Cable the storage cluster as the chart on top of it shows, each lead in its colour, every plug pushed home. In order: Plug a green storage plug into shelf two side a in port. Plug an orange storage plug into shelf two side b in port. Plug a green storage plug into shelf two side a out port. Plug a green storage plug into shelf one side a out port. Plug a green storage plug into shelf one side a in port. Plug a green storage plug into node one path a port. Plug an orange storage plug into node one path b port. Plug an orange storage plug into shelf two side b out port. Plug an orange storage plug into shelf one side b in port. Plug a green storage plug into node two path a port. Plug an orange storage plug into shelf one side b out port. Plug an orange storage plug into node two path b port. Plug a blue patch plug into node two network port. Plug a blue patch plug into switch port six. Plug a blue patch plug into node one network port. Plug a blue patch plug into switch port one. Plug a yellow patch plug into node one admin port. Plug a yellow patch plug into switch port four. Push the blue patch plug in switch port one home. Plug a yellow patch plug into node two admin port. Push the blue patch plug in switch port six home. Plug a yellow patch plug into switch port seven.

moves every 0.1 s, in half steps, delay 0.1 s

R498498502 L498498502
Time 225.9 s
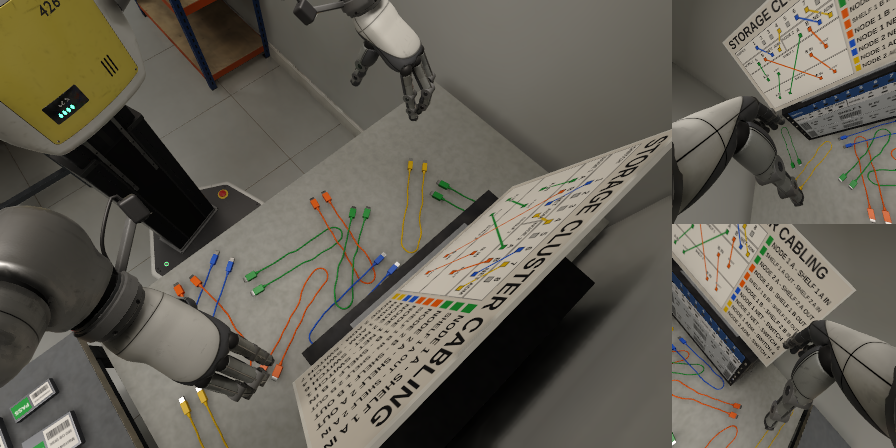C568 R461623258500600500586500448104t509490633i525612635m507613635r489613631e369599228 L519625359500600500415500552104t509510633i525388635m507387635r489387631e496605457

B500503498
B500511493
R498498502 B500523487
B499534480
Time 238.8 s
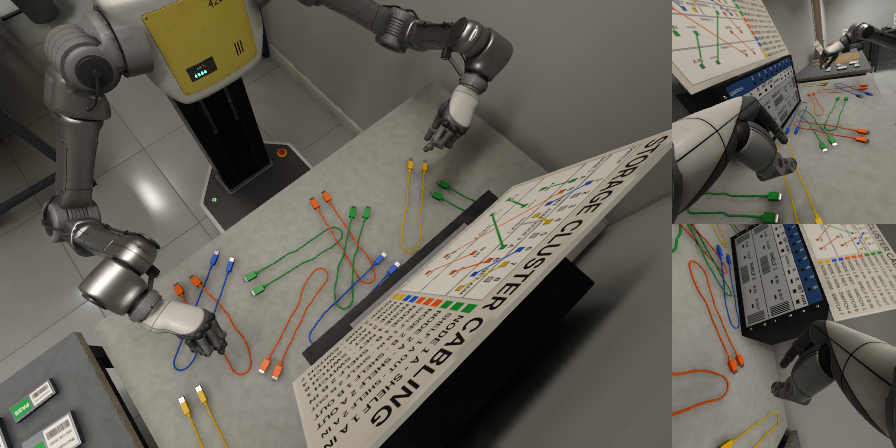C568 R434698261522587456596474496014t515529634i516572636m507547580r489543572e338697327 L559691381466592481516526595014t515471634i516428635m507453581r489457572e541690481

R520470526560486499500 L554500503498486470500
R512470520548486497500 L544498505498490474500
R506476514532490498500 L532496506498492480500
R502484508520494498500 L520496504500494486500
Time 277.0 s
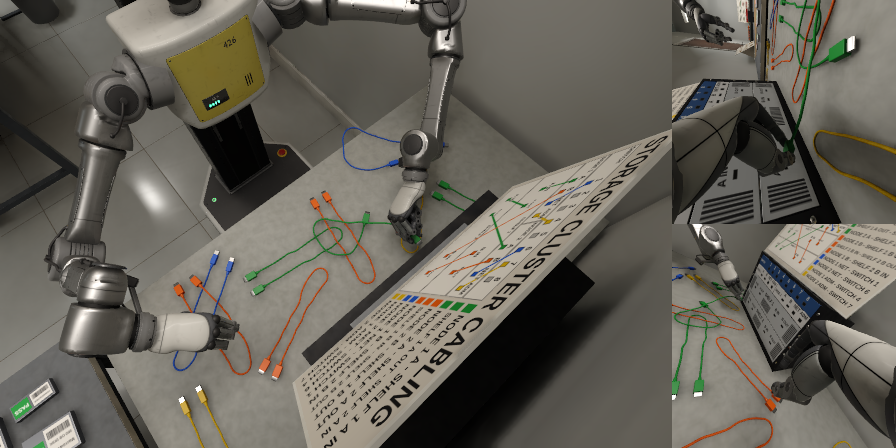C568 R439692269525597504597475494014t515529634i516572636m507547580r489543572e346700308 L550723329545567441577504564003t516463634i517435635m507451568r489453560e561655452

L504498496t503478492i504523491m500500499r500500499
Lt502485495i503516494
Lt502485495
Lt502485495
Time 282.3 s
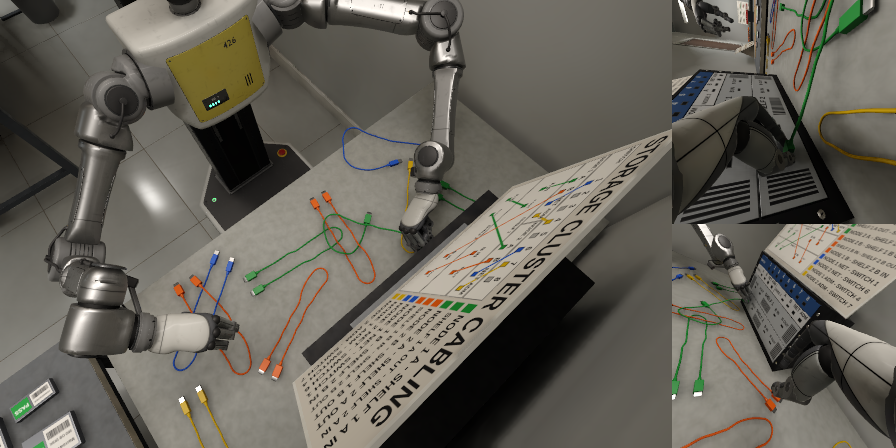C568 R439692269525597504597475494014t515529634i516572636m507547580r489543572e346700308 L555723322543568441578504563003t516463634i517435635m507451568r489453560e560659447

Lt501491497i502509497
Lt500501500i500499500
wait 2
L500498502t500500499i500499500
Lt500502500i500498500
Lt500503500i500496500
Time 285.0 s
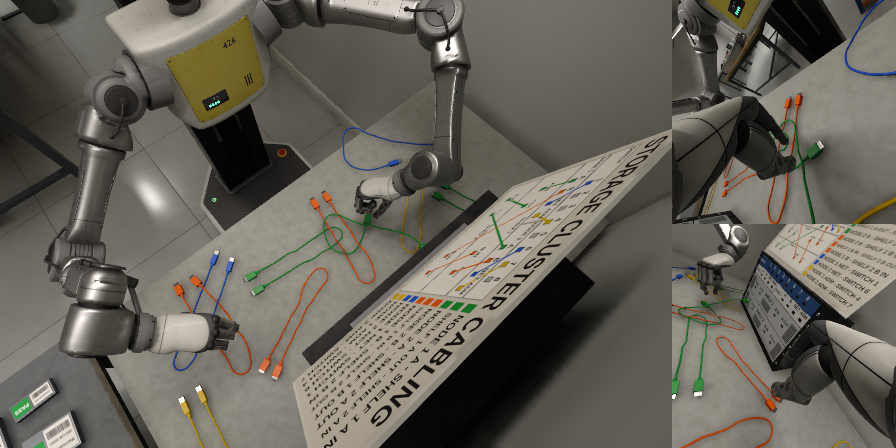C568 R439692269525597504597475494014t515529634i516572636m507547580r489543572e346700308 L519721347491595471595500469011t515468634i516430636m506453580r489456571e555644430

hold
L500518504504502498500t500503500i500498500
L500538506508502496500
L500554508510502496500
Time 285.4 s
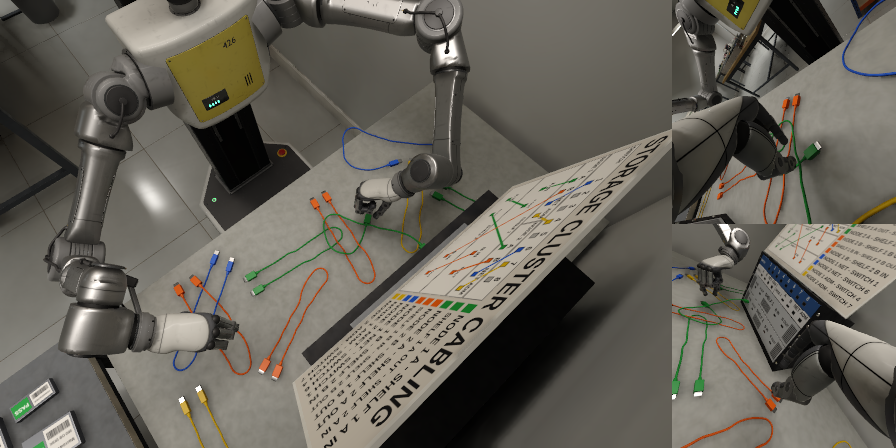C568 R439692269525597504597475494014t515529634i516572636m507547580r489543572e346700308 L520725348492596475595500468013t515470634i516428636m506453580r489456571e554646428

L500558510510502496500
L498550508
L500534506502500498500
L500516504
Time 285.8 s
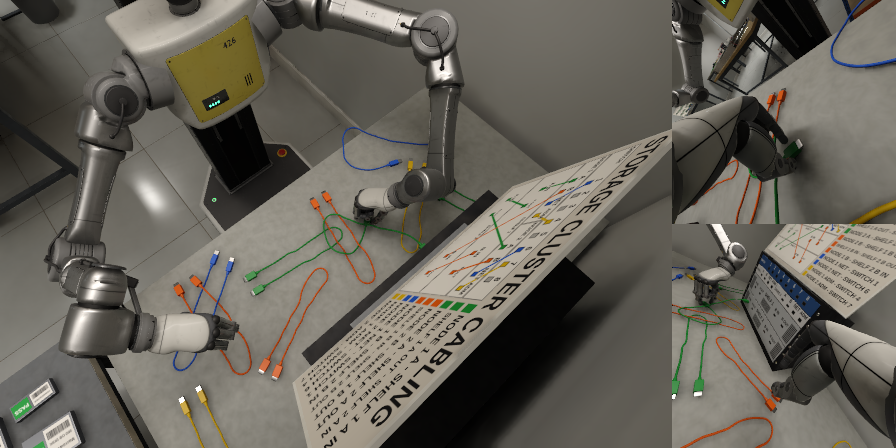C568 R439692269525597504597475494014t515529634i516572636m507547580r489543572e346700308 L520735349493598480595500468014t515471634i516428636m506453580r489456571e553651425

L500506502500500500500
hold
hold
Lt500498500i500501500
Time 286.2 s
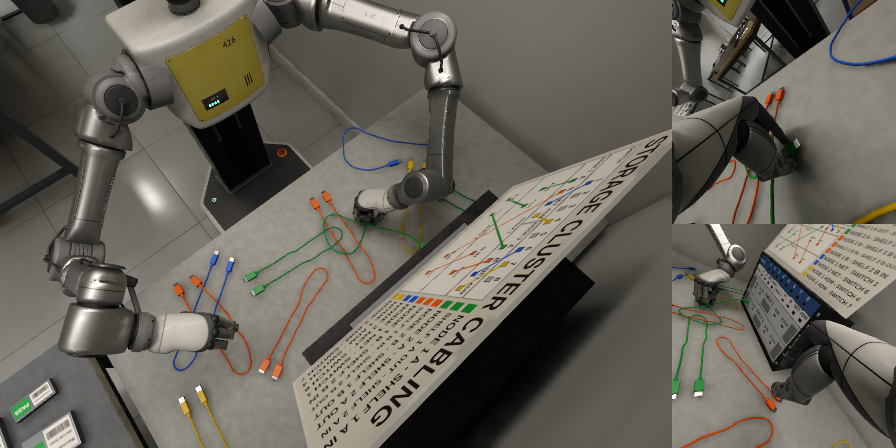C568 R439692269525597504597475494014t515529634i516572636m507547580r489543572e346700309 L519736349493598480595500467014t515471634i516429635m506453580r489456571e553652424

Lt501495500i500504500
hold
Li500505500
L502504502t501497500i501505500
Lt501497500i501506500
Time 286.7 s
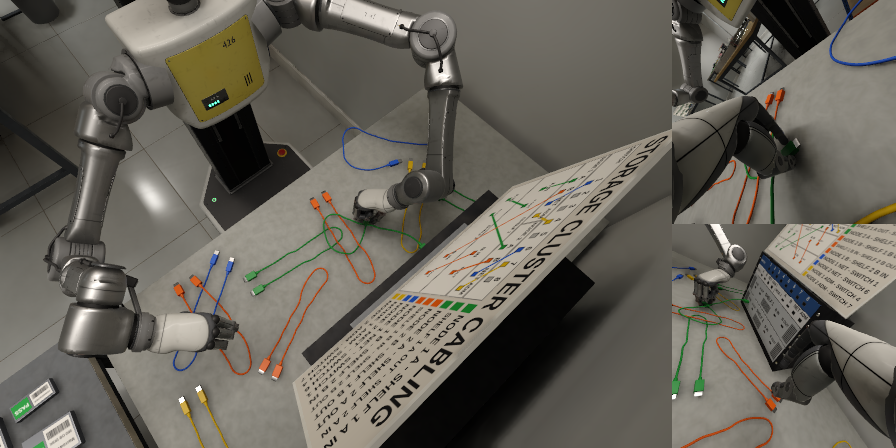C568 R439692269525597504597475494014t515529634i516572636m507547580r489543572e346700308 L519736349493598480595500467009t516467634i516430636m506453580r489456571e553652424

Li501507499
Lt501497500i501508499
Lt501497500i501509499
Lt500501500
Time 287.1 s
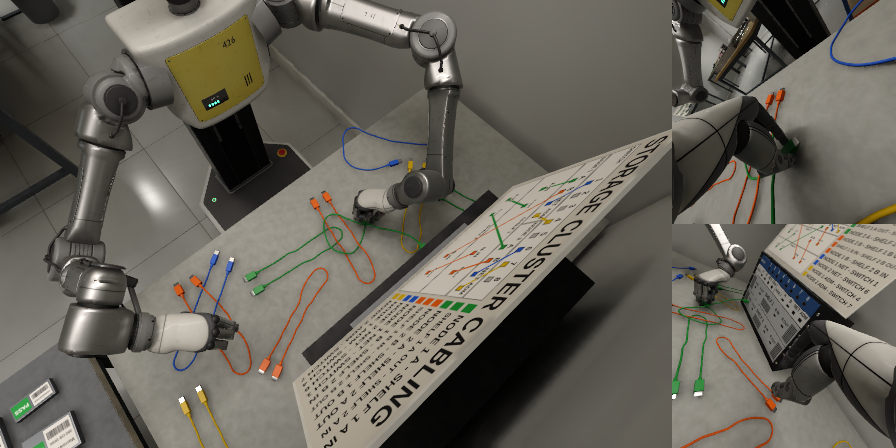C568 R439692269525597504597475494014t515529634i516572636m507547580r489543572e346700308 L519736349493598480595500467006t516464634i516431637m506453580r489456571e553652424

Lt500496499i501510497
Lt501485495i503519493m500500497r500500497
Lt503475490i505527488
Lt503474490i506528488m500500496r500500497
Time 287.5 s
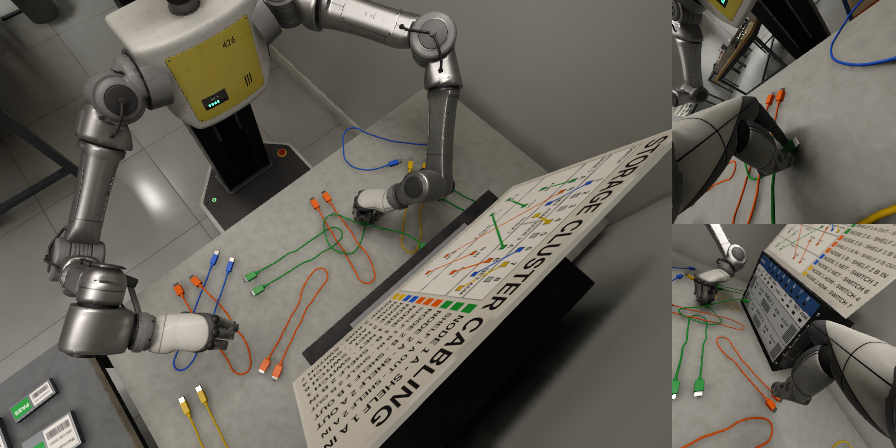C568 R439692269525597504597475494014t515529634i516572636m507547580r489543572e346700308 L519736349493598480595501467003t516463634i517434636m506453578r489456569e553652424

L504504502t502475490i505528488m500500497r500500497
L504492502t502476490m500500497r500500497
L504480502t502475490m500500497r500500497
L500470502t502478492i503524490m500500497r500500497
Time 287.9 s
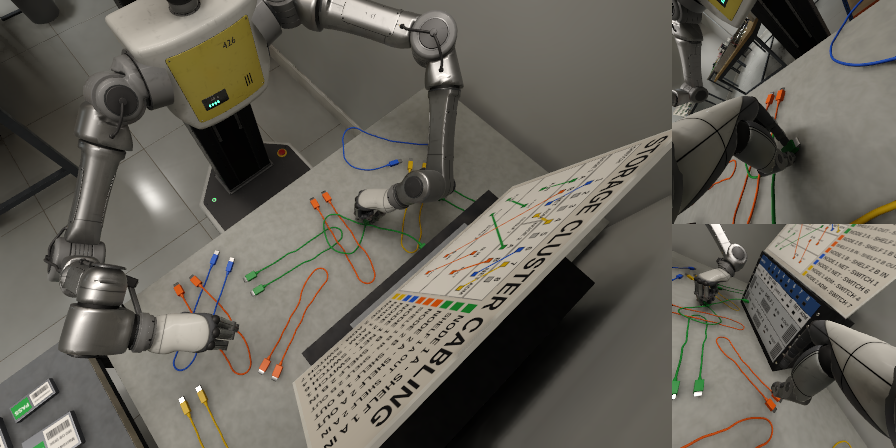C568 R439692268525597504597475494014t515529634i516572636m507547580r489543572e346700308 L520735349493598480595500468002t517462634i519434636m507453575r489456566e553651424

L498470504t501486495i500517494m500500497r500499497
L498480504t501489497i501513496m500500497r500499497
Lt501489497i502513496m500500497r500499497
Lt501488497m500500497r500499498
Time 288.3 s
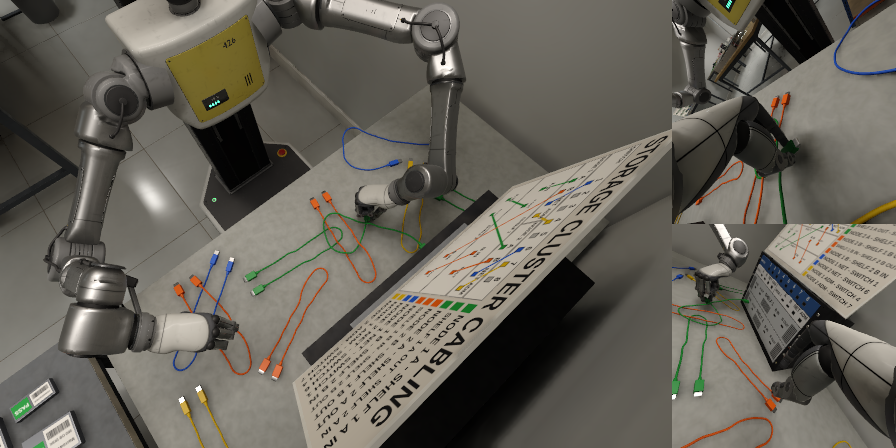C568 R439692269525597504597475494014t515529634i516572636m507547580r489543572e346700308 L520730349494598480595500468004t516464634i517435636m507452571r489455562e553648425

Lt502487496m500499497
Lt502487496r500498499
hold
L500488502
L500468502
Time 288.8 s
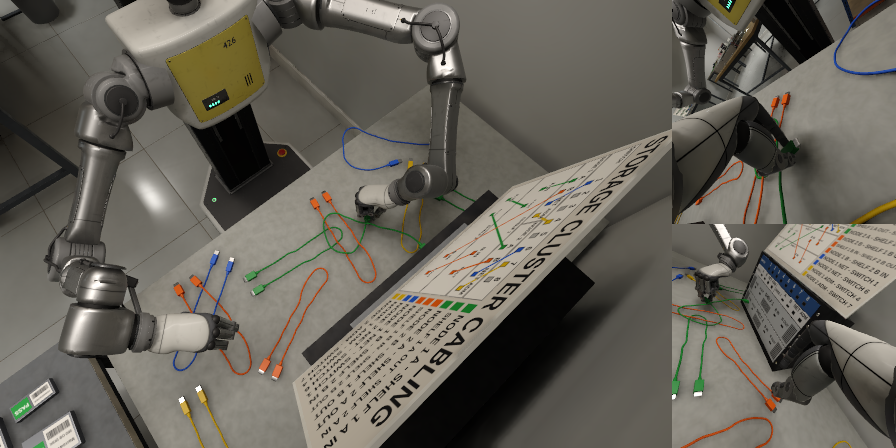C568 R439692269525597504597475494014t515529634i516572636m507547580r489543572e346700308 L520730349494598480595500468004t516464634i517435636m507451568r489453560e553648425

L508448514498504500500
L522436534498508500500
L539440555496514502500t502486495i502514495
L555456575494522504500t502483494i503516494
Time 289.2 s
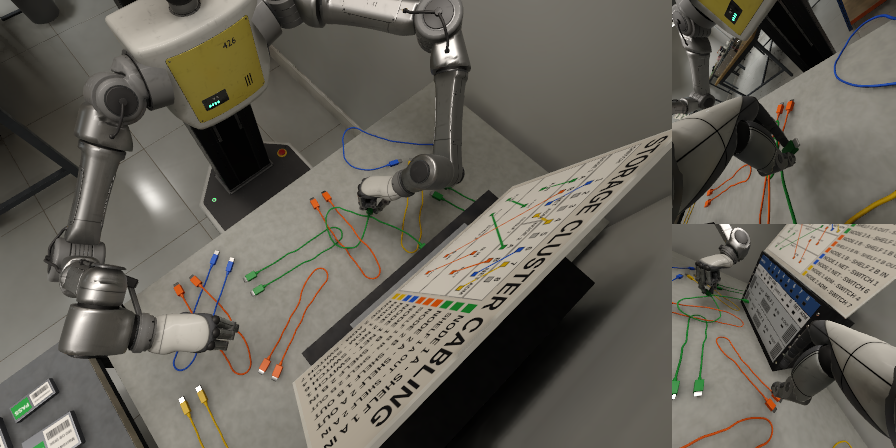C568 R439692268525597504597475494014t515529634i516572636m507547580r489543572e346700309 L522721352493598479594499465004t516464634i517435636m507451568r489453560e555642430

L565484585494524504500t502480493i503519493
L567520589494526504500t503478492i504521492
L557548577496522504500t503475491i504524491e513524544
L539566555498516504500t504473489i505526489e506528516
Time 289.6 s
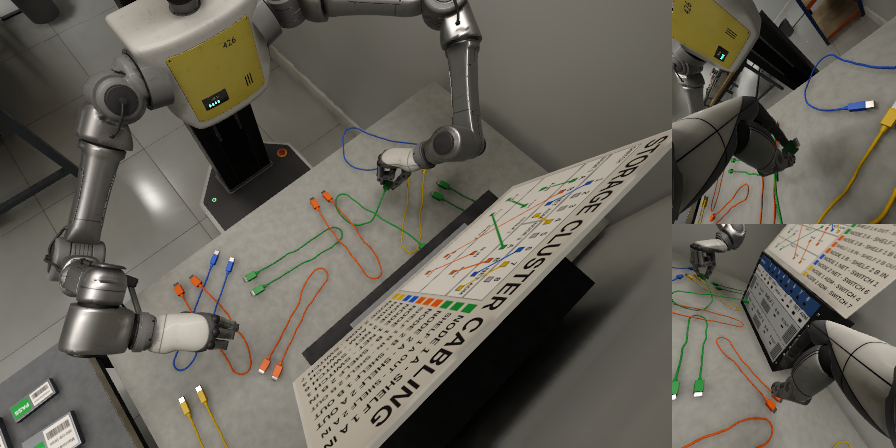C568 R439692269525597504597475494014t515529634i516572636m507547580r489543572e346700309 L534717369487596476586499450004t516463634i517435635m507451568r489453560e559641445

L522566534500510502500t503473489e504536504
L508554514t503476490i504524490e502534494
L502544504t503478492i504522492
L498536502t502486495i503514495
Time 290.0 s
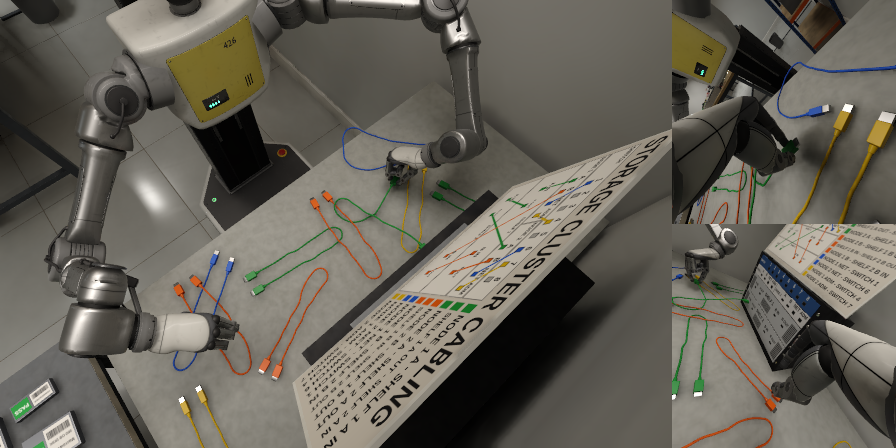C568 R439692269525597504597475494014t515529634i516572636m507547580r489543572e346700308 L540731376483595476582500443003t516463634i517435636m507452568r489453560e560648447

L498524502t501488496i502512496
L500510504t502488496
L500502502
Lt502488496
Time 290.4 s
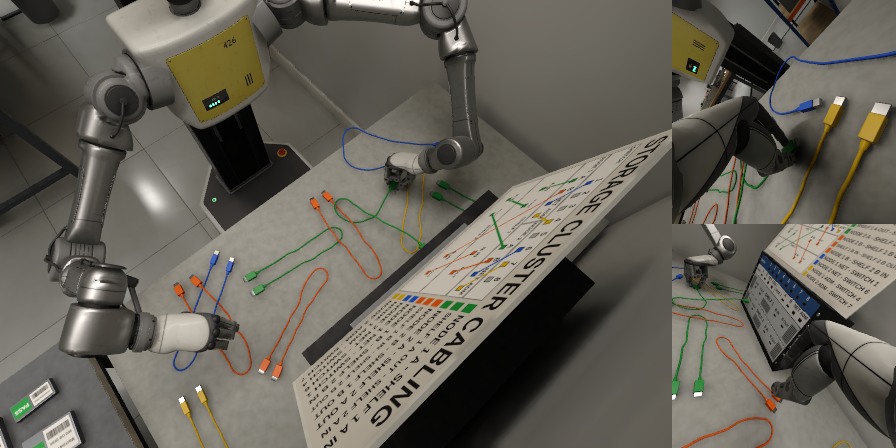C568 R439692269525597504597475494014t515529634i516572636m507547580r489543572e346700308 L540736377483596476582500443004t516463634i517434636m507452568r489453560e560650446

Lt502486496i502514496
Lt501493498i501507498
Lt500499500i501500500
Lt500501500i500499500
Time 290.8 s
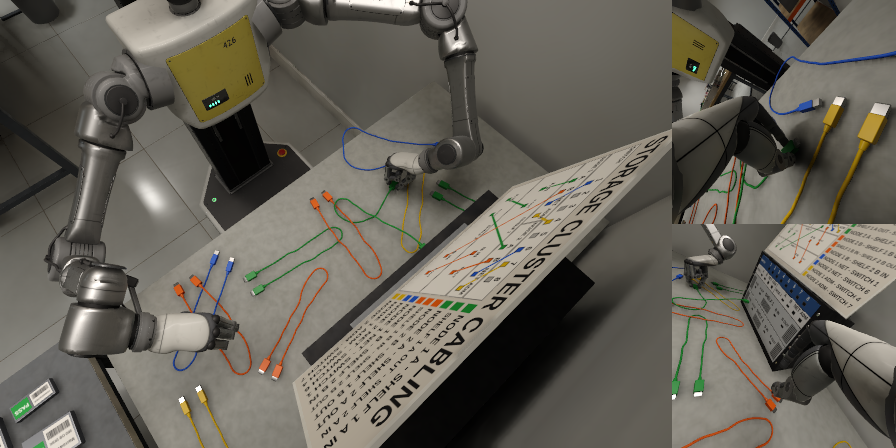C568 R439692269525597504597475494014t515529634i516572636m507547580r489543572e346700308 L540736377483596476582500443005t516464634i517434636m507452568r489453560e560650446

hold
Lt500500499i499499500
Lt500500499i499498500
L498500502t499504500i499493500m500500501
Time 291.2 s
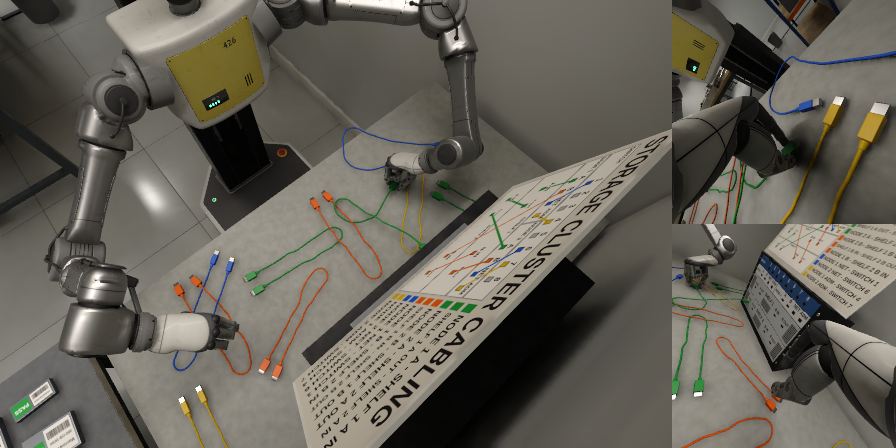C568 R439692269525597504597475494014t515529634i516572636m507547580r489543572e346700308 L540736377483596476582500443007t516466634i517434636m507452568r489453560e560650446

Lt499506500i499492500m500500502r500502505
Li499492500m500501508
Lt500502500i500494500m500501505r500501506
L500490504m500501508r500501506
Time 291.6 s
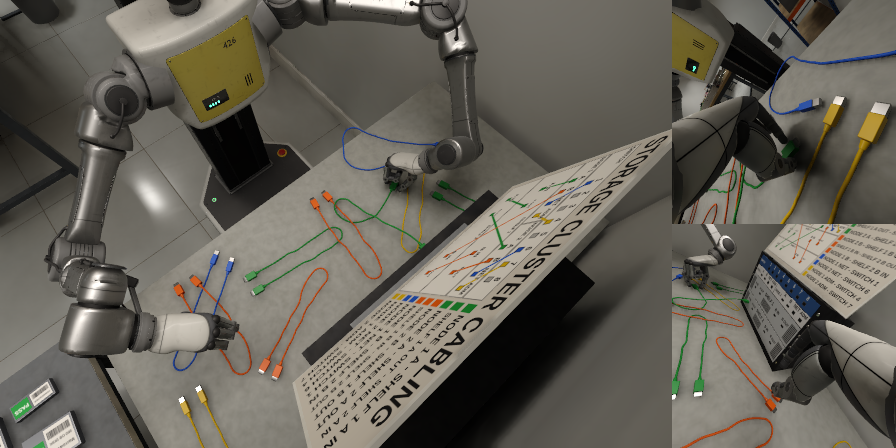C568 R439692269525597504597475494014t515529634i516572636m507547580r489543572e346700308 L540736376483596476582500443016t515471634i516427635m507453572r489455565e560650446

L502474508m500500506r500501505
L504452510i500502500r500501504
L506436514i500504500
L500418514m500500501
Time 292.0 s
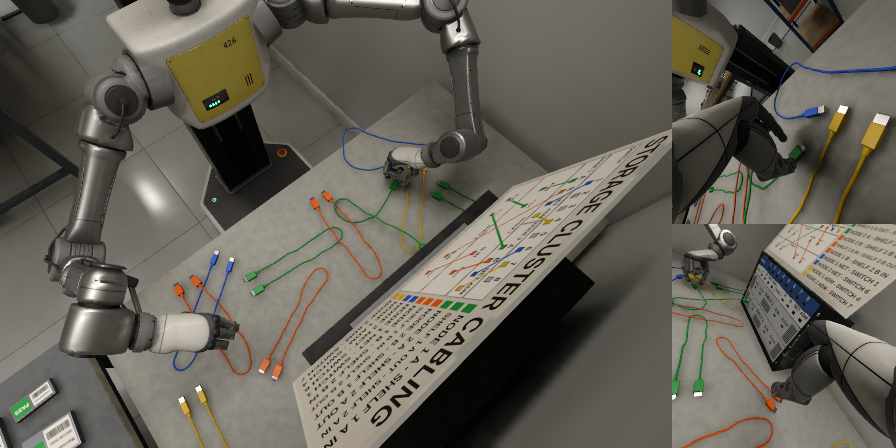C568 R439692269525597504597475494014t515529634i516572636m507547580r489543572e346700308 L541729378483596476582500443016t515471634i516425635m507453579r489456570e560647449

L490402516m500500501
L482392516e494444526
L476386516e490438524
L474390516
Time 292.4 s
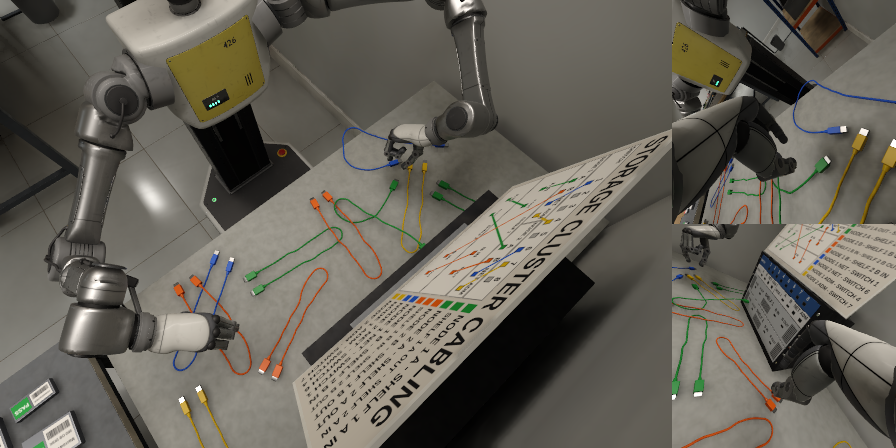C568 R439692269525597504597475494014t515529634i516572636m507547580r489543572e346700308 L539708381484596476582499443014t515471634i516427635m507453580r489456571e560636455

L478402514
L484422510
L488446508
L492470506
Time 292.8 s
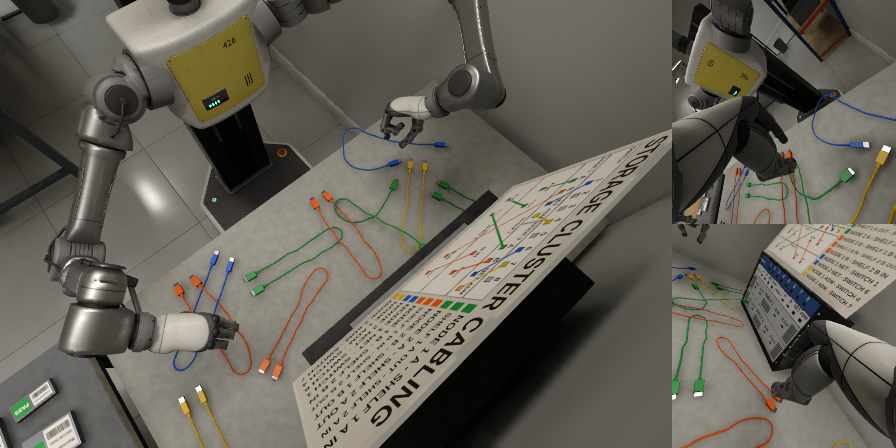C568 R439692269525597504597475494014t515529634i516572636m507547580r489543572e346700308 L535688384484596476582500443014t515471634i516427635m507453580r489456571e558626461

hold
hold
hold
hold
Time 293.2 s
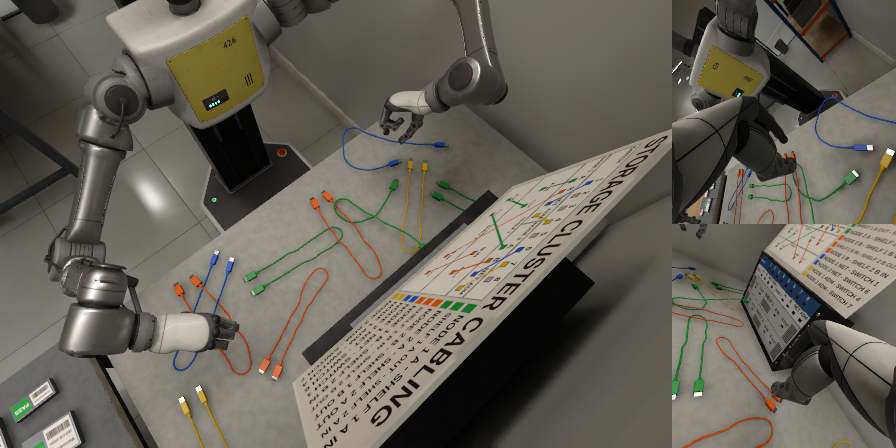C568 R439692269525597504597475494014t515529634i516572636m507547580r489543572e346700308 L534686384483596476582500443014t515471634i516427635m507453580r489456571e557625461

L478498504494504506500
L454498505490510514500
L436502497484516524500
L424504483479522536500e508530480
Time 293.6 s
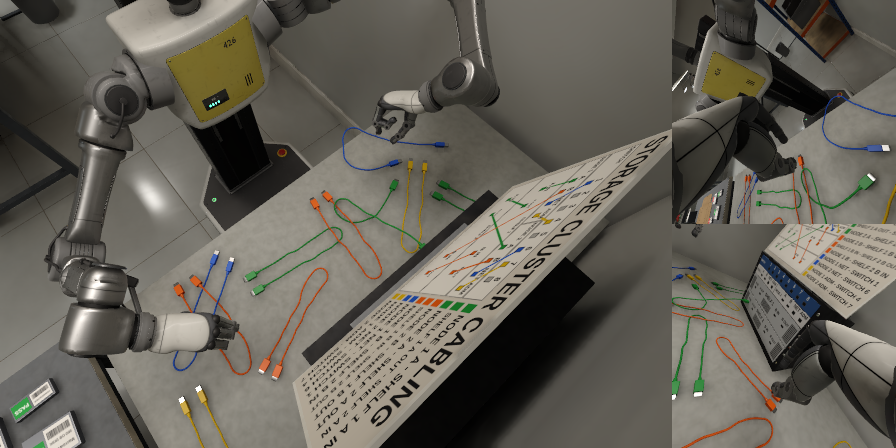C568 R439692269525597504597475494014t515529634i516572636m507547580r489543572e346700308 L527686384475593472579503439014t515471634i516427635m507453580r489456571e558626462

L408500471471526550500
L395496466465524559500
L397490461459516565500
L403482455457508567500
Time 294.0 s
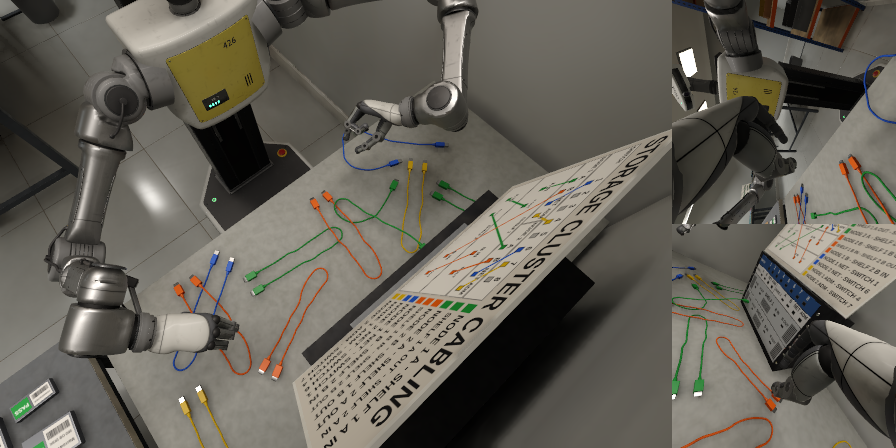C568 R439692269525597504597475494014t515529634i516572636m507547580r489543572e346700308 L505685377439569462564514424014t515471634i516427635m507453580r489456571e560635458

L415476449455496565500
L427474439457484565500e502602482
L447472423459470561500e496606482
L465472407465456555500e490612484
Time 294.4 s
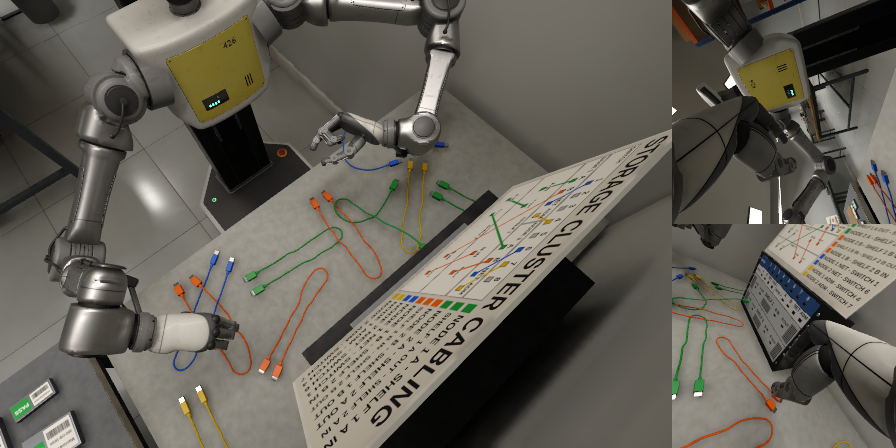C568 R439692269525597504597475494014t515529634i516572636m507547580r489543572e346700308 L487678363420520443560519422014t515471634i516427635m507453580r489456571e561655453

L489472396473444544500e486604490
L510474388482436534500
L530468388494436526500
L544460395502438520500
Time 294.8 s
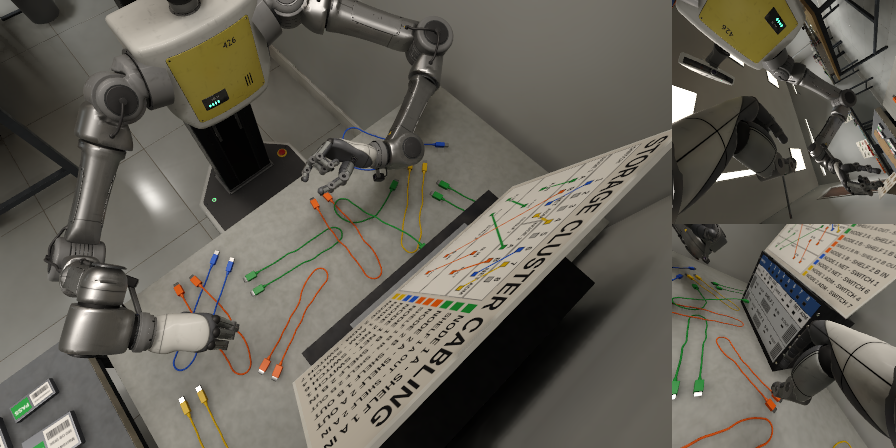C568 R439692269525597504597475494014t515529634i516572636m507547580r489543572e346700308 L487670338448488416580528447014t515471634i516427635m507453580r489456571e559676450

L559448407506440516500
L569438419510444514500
L579426433512448516500
L587418449510450518500
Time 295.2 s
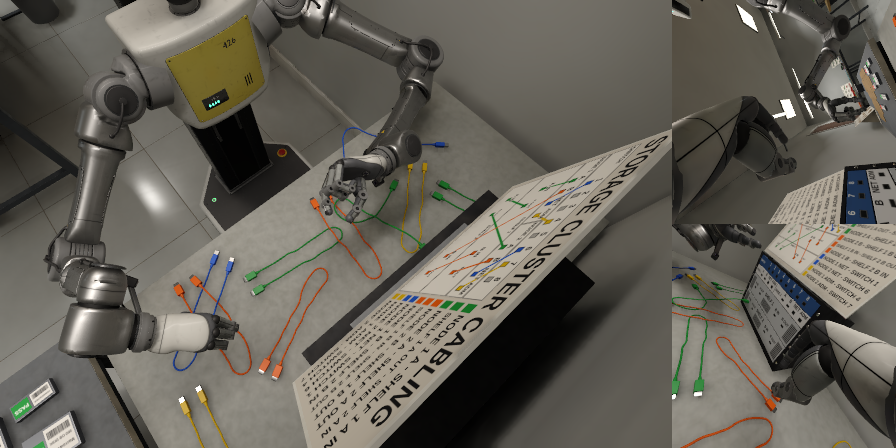C568 R439692269525597504597475494014t515529634i516572636m507547580r489543572e346700308 L501659318487490401590540484014t515471634i516427635m507453580r489456571e555687446

L592414467510452522500
L596410483508454524500
L600410499506458528500
L604414510506460532500
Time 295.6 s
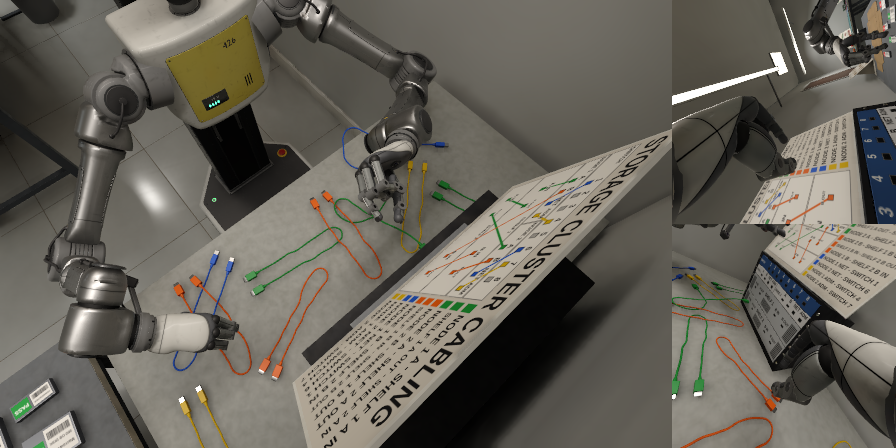C568 R439692269525597504597475494014t515529634i516572636m507547580r489543572e346700308 L522641310520498402583553516014t515471634i516427635m507453580r489456571e551693440

L606418524504460534500
L607422536503462536500
L607432548503464542500
L609442558503466546500e488500470
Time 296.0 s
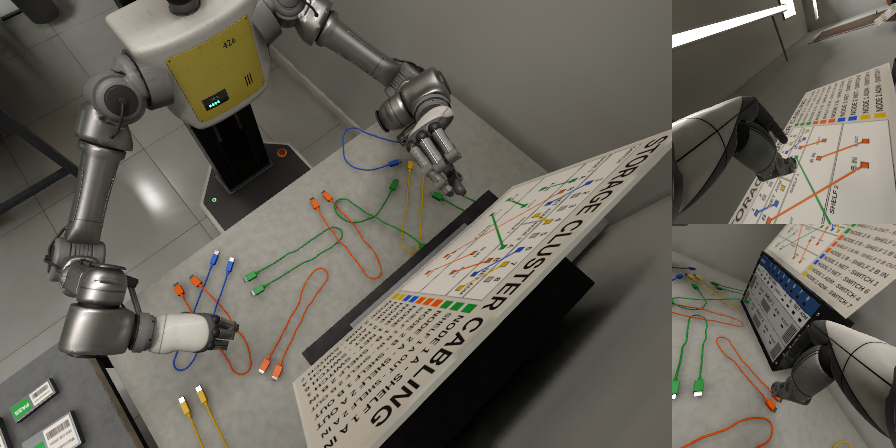C568 R439692269525597504597475494014t515529634i516572636m507547580r489543572e346700308 L546624316544511411559571538014t515471634i516427635m507453580r489456571e547696433

L609456568503468548500e496496482
L607472578505472552500e504490496
L605494586507474556500e510488514
L597514593511478558500e516488530
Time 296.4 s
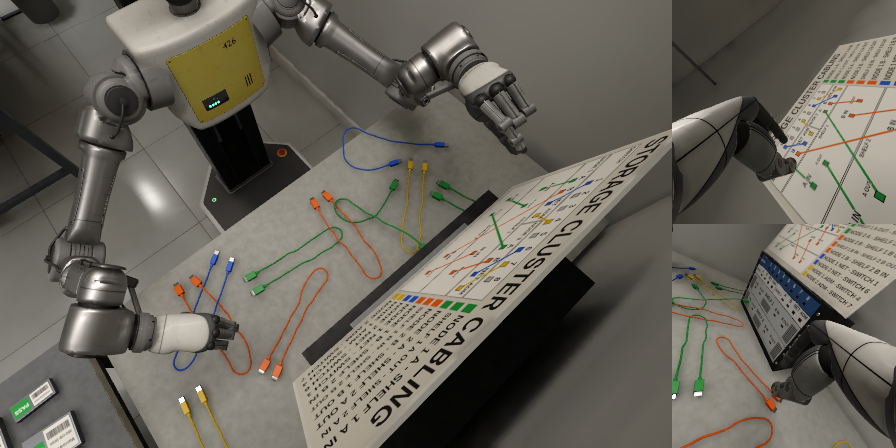C568 R439692269525597504597475494014t515529634i516572636m507547580r489543572e346700308 L569618331553533422521584550014t515471634i516427635m507453580r489456571e547695431

L583542593515486556500
L567568587521494552500
L547588579529502542500
L527600572532510534500
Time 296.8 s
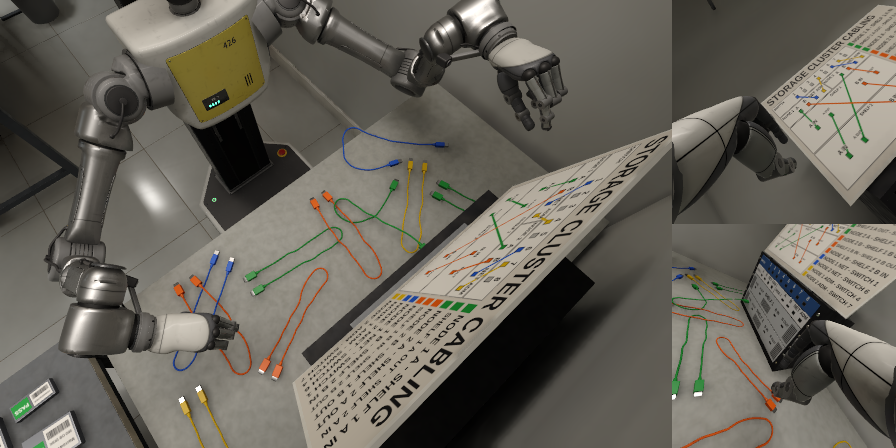C568 R439692269525597504597475494014t515529634i516572636m507547580r489543572e346700308 L585631349540562432484578561014t515471634i516427635m507453580r489456571e551694442

L509608562534518526500
L495612556536526517500e503512572
L483614554536530513500
L475614552536532511500
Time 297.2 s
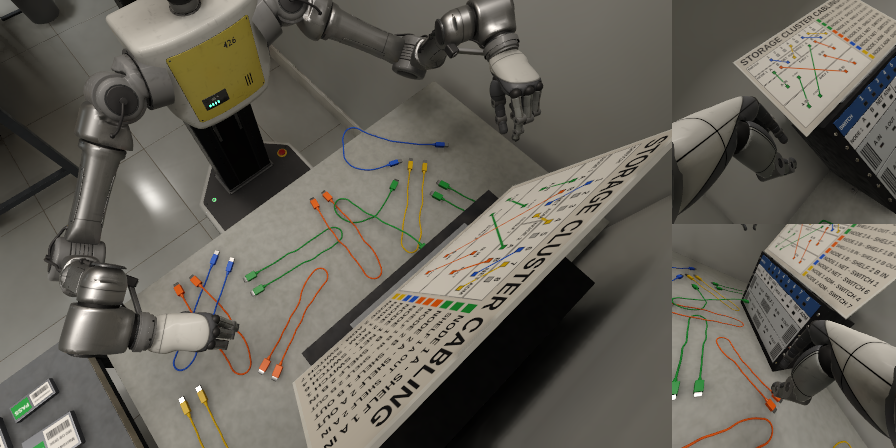C568 R439692269525597504597475494014t515529634i516572636m507547580r489543572e346700308 L585656363518582446484556581014t515471634i516427635m507453580r489456571e553696460

L469610554534532512500
L465606555530534512500
L467592548526530512500e490516534
L471574542522524510500
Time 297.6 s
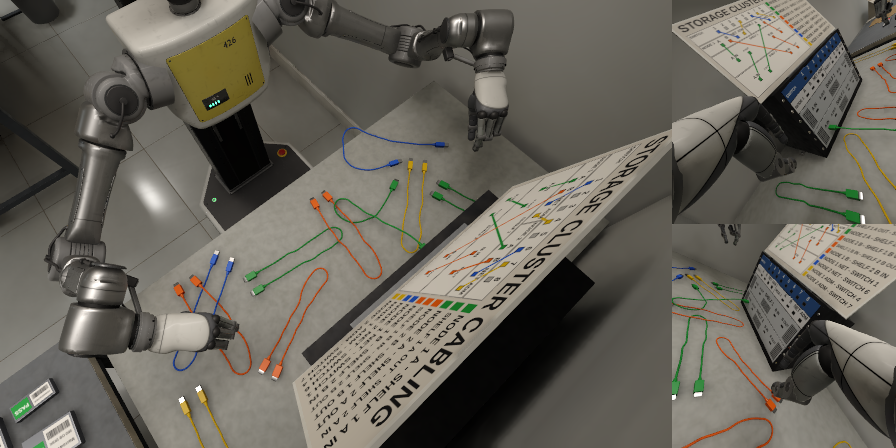C568 R439692269525597504597475494014t515529634i516572636m507547580r489543572e346700308 L578681375501594465502535594014t515471634i516427635m507453580r489456571e551700474

L478554530516518508500
L484534520510512506500
L492516510506506504500
L496502504
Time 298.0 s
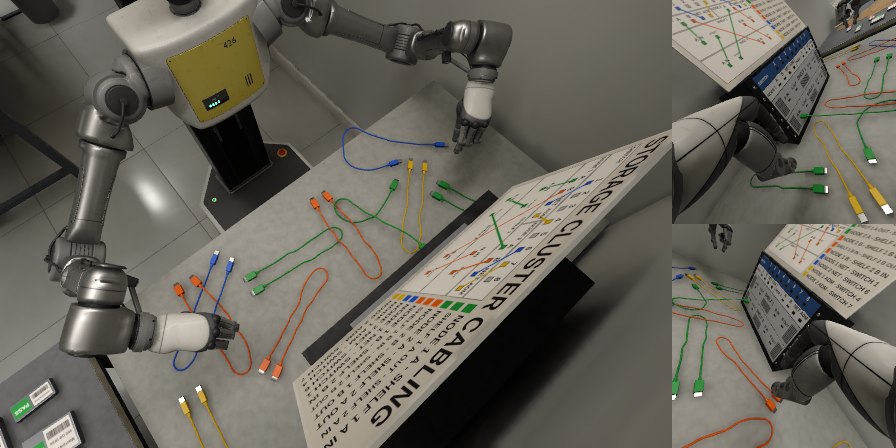C568 R439692269525597504597475494014t515529634i516572636m507547580r489543572e346700308 L573692381492597475511525596014t515471634i516427635m507453580r489456571e550702479

hold
hold
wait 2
R504502514496512502500
R512508530492526504500
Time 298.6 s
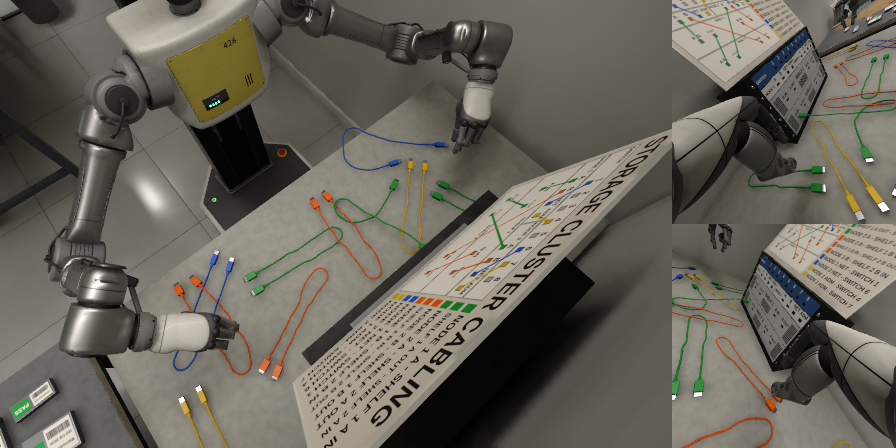C568 R439692269525597504597475494014t515529634i516572636m507547580r489543572e346700308 L573692382492597476511525596014t515471634i516427635m507453580r489456571e550702479

R523516550488540506500
R531520566486554510500e516536516
R539524577484564512500e548538507 L500500502
R545524581482568514500e582530495
